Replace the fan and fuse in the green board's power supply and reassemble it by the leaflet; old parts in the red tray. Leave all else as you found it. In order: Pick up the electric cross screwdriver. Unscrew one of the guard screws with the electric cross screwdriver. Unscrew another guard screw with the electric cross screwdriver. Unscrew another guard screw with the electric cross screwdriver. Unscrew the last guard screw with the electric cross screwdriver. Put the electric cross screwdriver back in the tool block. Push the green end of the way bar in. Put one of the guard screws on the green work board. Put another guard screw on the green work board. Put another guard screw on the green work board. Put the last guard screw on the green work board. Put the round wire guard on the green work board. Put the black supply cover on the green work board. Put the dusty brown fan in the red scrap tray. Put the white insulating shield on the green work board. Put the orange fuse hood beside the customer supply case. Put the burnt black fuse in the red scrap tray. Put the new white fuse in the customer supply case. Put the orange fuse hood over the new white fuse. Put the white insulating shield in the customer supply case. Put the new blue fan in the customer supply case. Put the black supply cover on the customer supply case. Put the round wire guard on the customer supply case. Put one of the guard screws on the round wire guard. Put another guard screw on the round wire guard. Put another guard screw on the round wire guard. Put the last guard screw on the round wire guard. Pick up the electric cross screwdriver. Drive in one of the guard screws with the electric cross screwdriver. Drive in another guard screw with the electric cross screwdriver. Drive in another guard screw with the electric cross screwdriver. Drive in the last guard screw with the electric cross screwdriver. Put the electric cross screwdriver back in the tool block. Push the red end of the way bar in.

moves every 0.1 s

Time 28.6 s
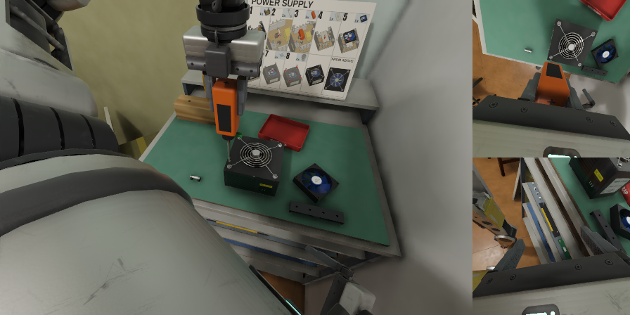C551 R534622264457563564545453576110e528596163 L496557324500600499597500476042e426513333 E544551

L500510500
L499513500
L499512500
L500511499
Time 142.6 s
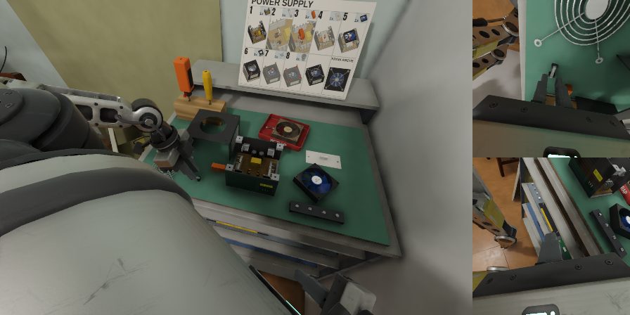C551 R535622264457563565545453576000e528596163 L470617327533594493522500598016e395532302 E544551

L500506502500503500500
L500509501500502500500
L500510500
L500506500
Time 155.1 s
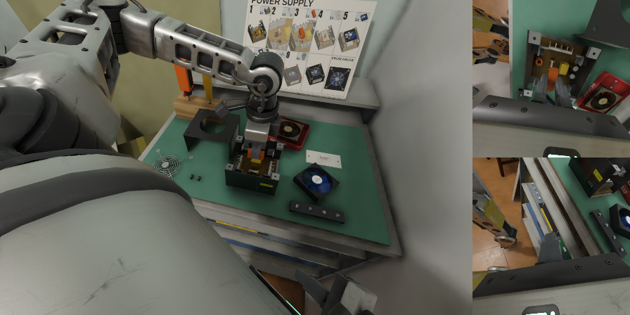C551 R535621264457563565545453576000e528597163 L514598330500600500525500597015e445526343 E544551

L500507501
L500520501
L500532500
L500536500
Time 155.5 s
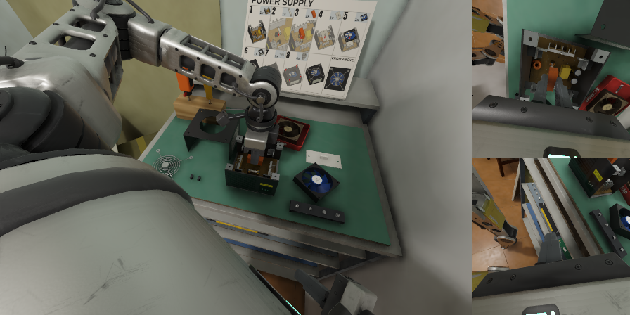C551 R535621264457563565545453576000e528597163 L514606330500600500525500597015e446529343 E544551

L500535500
L500528500
L500519500
L500509500
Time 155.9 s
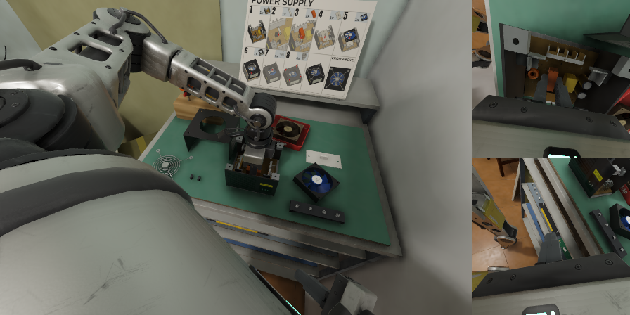C551 R535621264457563565545453576000e528597163 L514618330500600500525500597015e449534343 E544551

hold
hold
L499501500500500501510
L499501500500500501507
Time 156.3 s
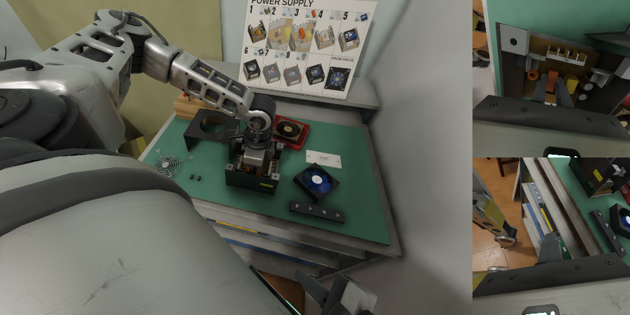C551 R535621264457563565545453576000e528597163 L514619330501600500525500597018e449534343 E544551

hold
hold
L500494500e501495500
L500483500e498489500
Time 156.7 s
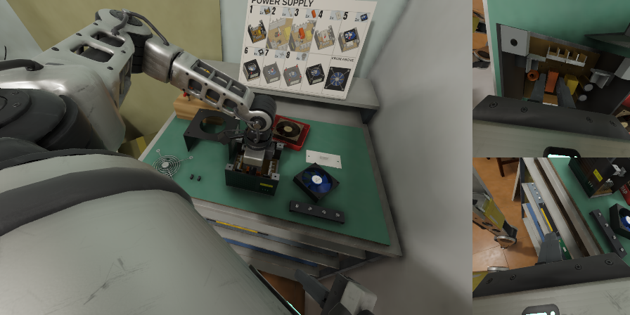C551 R535621264457563565545453576000e528596163 L514619330500600500525500597022e450534343 E544551

L500475500
L500472500
L501472500
L500472501
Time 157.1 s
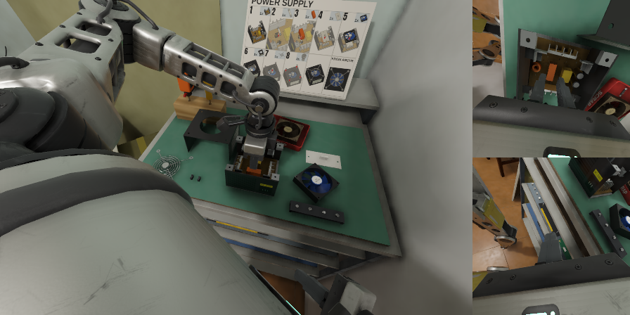C551 R535622264457563565545453576000e528597163 L514607330500600500525500597022e447529343 E544551

L505474502
L513478503
L526486507
L539498511
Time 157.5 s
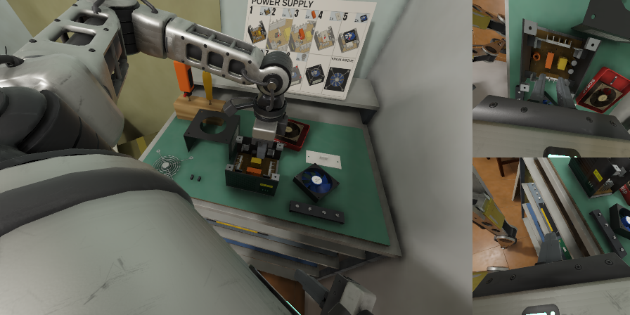C551 R535622264457563565545453576000e528597163 L520597332500600500525500597022e451526344 E544551

L546508512
L549513512e548505501
Re501501501 L549516513e549506497
L548519513
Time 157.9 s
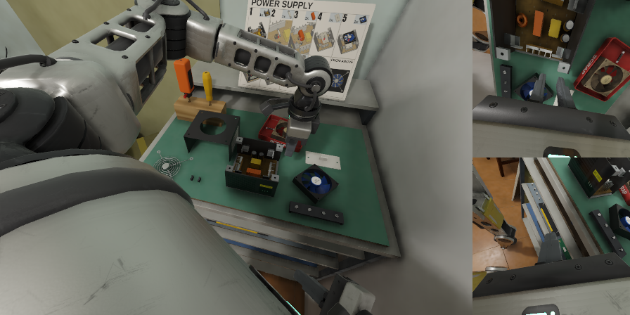C551 R535622264457563565545453576000e528596163 L541603338499600500525500597022e472528344 E544551

L547521513
L548520513
L546521513
L544521512
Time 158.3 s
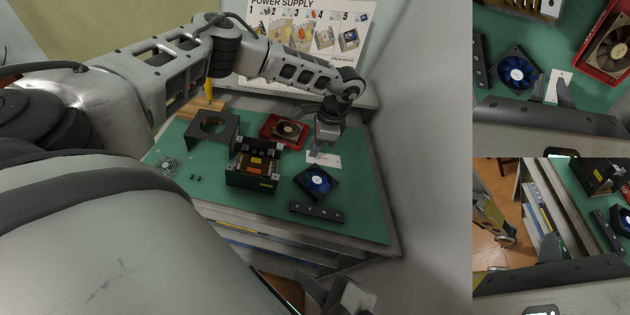C551 R535622264457563565545453576000e528596163 L562611343499600499525501597022e493535338 E544551

L536519510
L526516508
L515511506
L506505503
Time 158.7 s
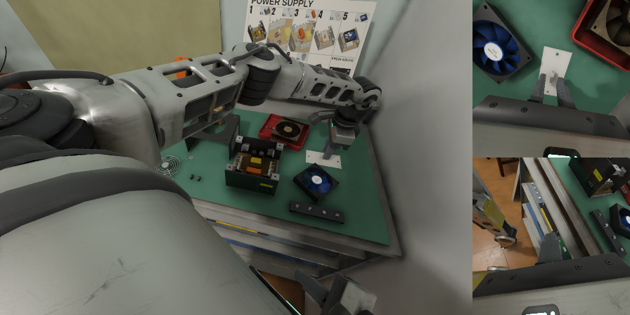C551 R535622264457563565546453576000e528596163 L574618346499600500525501597022e508542328 E544551

hold
hold
hold
hold
L500503500
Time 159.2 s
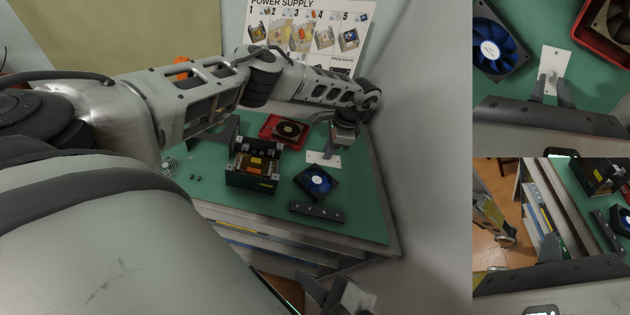C551 R535622264457563565545453576000e528597163 L574618346500600500525500597022e508542328 E544551

L500506500500499499500
L500510500
L499512501500500500500
L500509500
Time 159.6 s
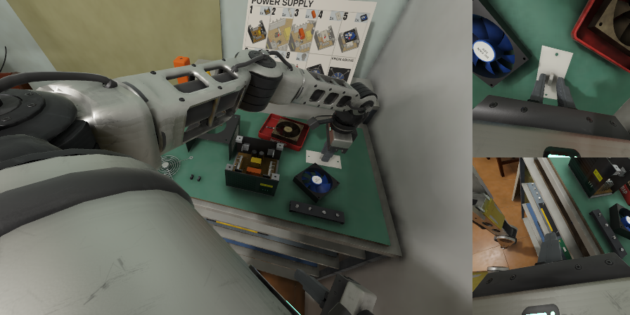C551 R535622264457563565545453576000e528597163 L574622347500600500524500597022e508545327 E544551

hold
hold
hold
L500499500500500500477
hold
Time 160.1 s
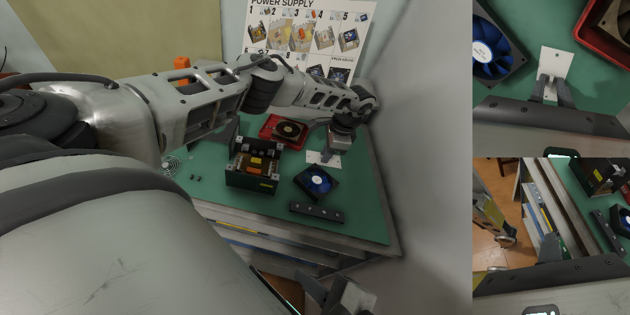C551 R535622264457563565545453576000e528596163 L574623346500600500525500597021e508545326 E544551

hold
hold
L500499501
L500496500
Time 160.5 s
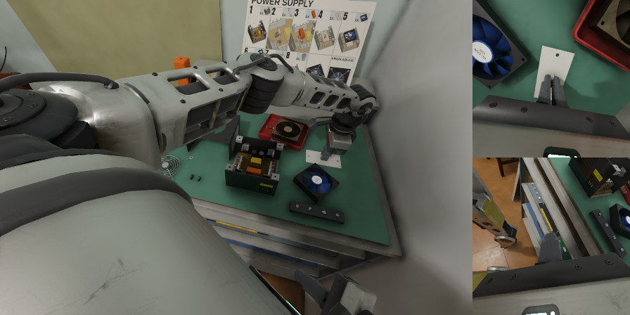C551 R535622264457563565545453576000e528597163 L574622347500600500525500597005e508545326 E544551

L498486499
L494471499
L485462497
L474462494
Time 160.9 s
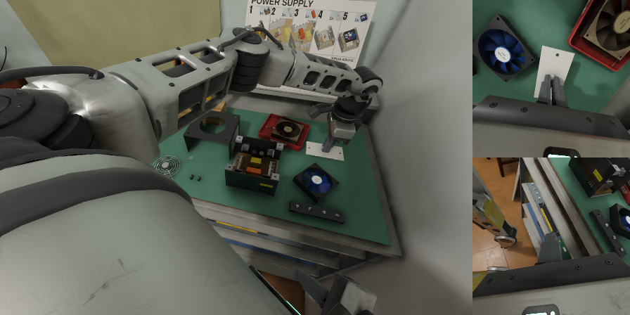C551 R535622264457563565546453576000e528597163 L569609346501600501525499597005e502538332 E544551

L464468492
L457476490
L452484488
L450490488e451488513
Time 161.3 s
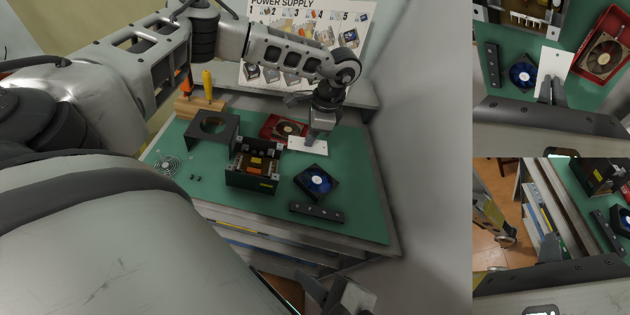C551 R535622264457563565545453576000e528597163 L550600341501600501525499597005e482529342 E544551

L450494489e452490509
Re500502501 L450497488e453493505
L450498488
L450498488
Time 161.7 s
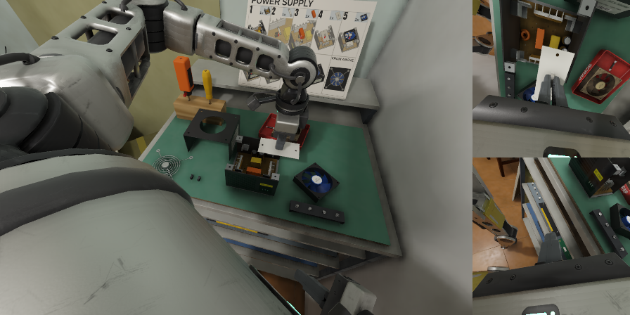C551 R535622264457563565545453576000e528597163 L528597336501600501525499597005e461526345 E544551

L455500490
L464504492
L477505495
L490505498
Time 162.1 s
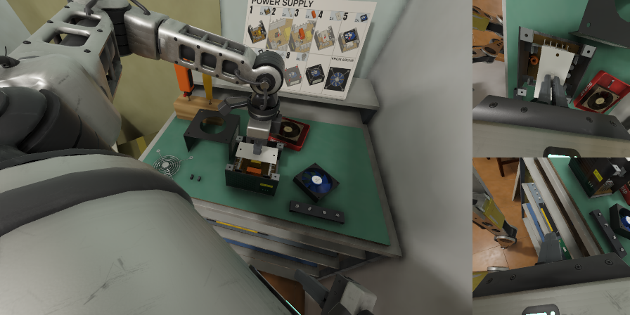C551 R535622264457563565545453576000e528597163 L515599333500600500525500597005e446527343 E544551

L498504499
L500503500500501500500
hold
hold
hold
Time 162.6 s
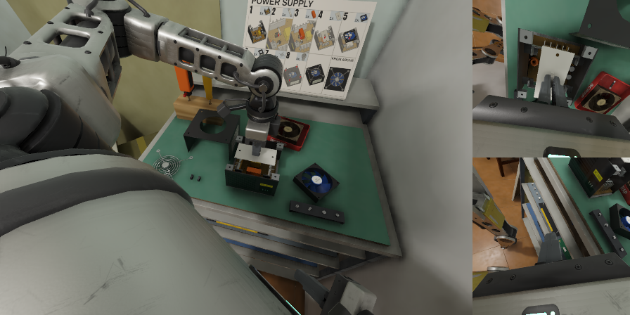C551 R535622264457563565545453576000e528597163 L515600333500600500526500597005e445527343 E544551

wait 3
L501501500
L501505500
L500519500
L500532500
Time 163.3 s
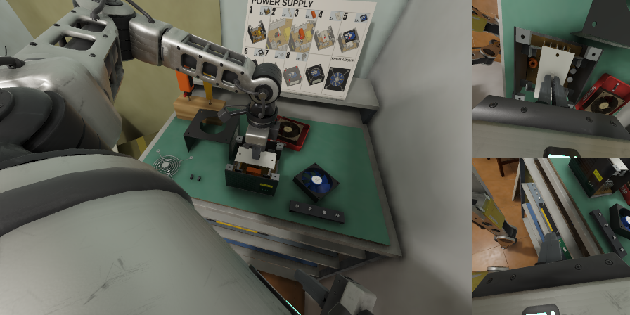C551 R535622264457563565545453576000e528596163 L515606333500600500526500597005e446529343 E544551

L500531500e508508502
L500522500
L500510500
L500503500
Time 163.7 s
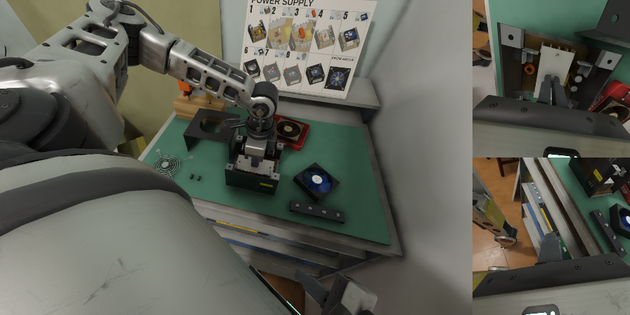C551 R535621264457563565545453576000e528597163 L515613333500600500526500597005e449531343 E544551

hold
L500501500
L500501500500499500515
hold
L500501500500500500500
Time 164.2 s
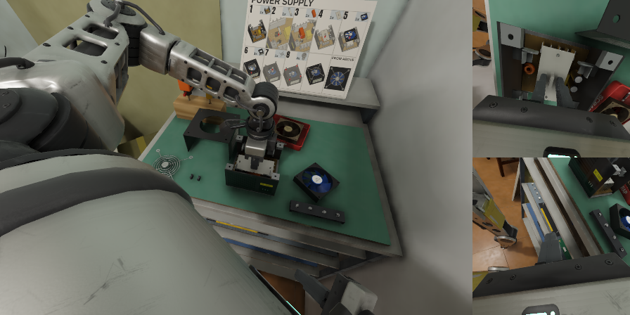C551 R535621264457563565545453576000e528597163 L515613333500600500525500597020e449531343 E544551

hold
L500497500
L500486500
L500474500
L500471500
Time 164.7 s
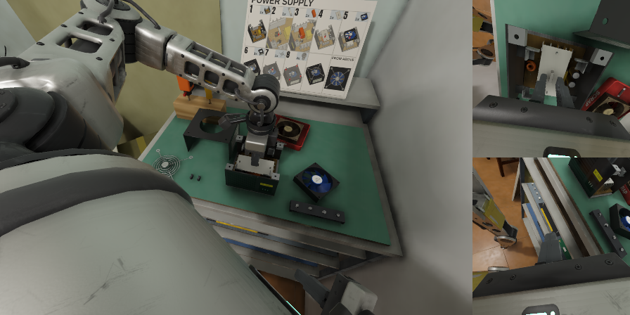C551 R535621264457563565545453576000e528597163 L515607333500600500525500597020e447529343 E544551

L500474500
L500485500
hold
L500500500
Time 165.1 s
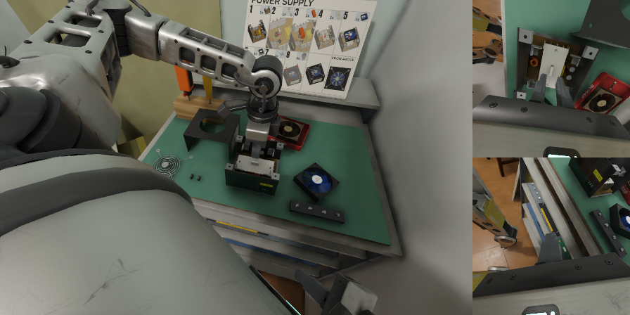C551 R535621264457563565545453576000e528597163 L515600333500600500525500597020e446527343 E544551

hold
L501499499500501500540
L508494498500503500540
L516489497500507500540
L526492494500512500540
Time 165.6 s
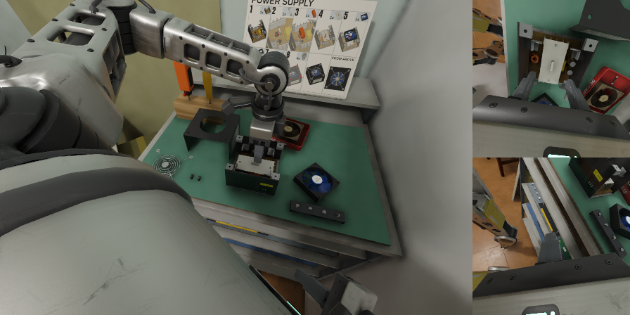C551 R535621264457563565545453576000e528597163 L518598332500600500530500595060e449526343 E544551

L534498492500515500540
L538503491500516500518
L539505491500517500500e543498500
L538507491500517500500
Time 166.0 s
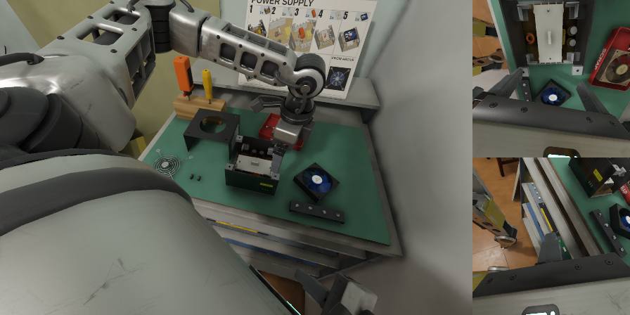C551 R535621264457563565545453576000e528597163 L534598328500600500553500585108e466525344 E544551

L538508491500517500500
L538512491500517499500
L538514491500517499500
L535519492500515500500
